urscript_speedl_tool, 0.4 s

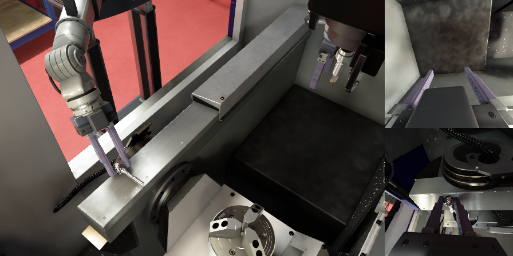R -159 620 412, 36 81 -47, 79 0 62, 27. L 378 665 759, 0 100 0, -62 0 -78, 80. Camera 1775, 0 77 64, 100 0 0

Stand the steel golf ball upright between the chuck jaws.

speedl(in_tool([-0.034, 0.006, -0.013, 0.03, -0.21, -0.08]), a=5) # right
rq_move(255) # right
speedl(in_tool([0.000, 0.000, 0.000, 0.00, 0.00, 0.00]), a=5) # left
rq_move(0) # left
